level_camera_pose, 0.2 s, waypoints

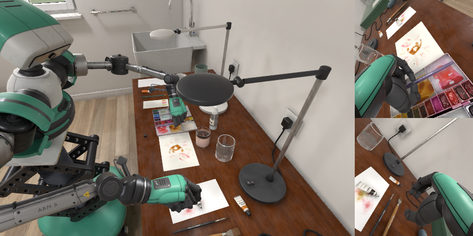R 9 509 248, 41 90 -12, 86 -35 37, 33, tips 15 23 124, 23 70 125, 6 71 125, -9 40 66, -21 39 59. L -26 625 701, 1 100 0, -23 1 97, 0, tips 17 -37 106, 19 -55 108, 7 -45 65, -10 -42 57, -22 -41 52. Camera 654, -2 64 77, 100 3 0
R502627312541590488586465537033t500500500i500500500m500500500r500500500l500500500 L493656425501600500477501597000t500500500i500500500m500500500r500500500l500500500

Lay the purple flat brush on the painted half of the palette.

R502627312541590488586465537032i500501500r500499500 L494657427500600500478500598000t500497499i500504498l501500500
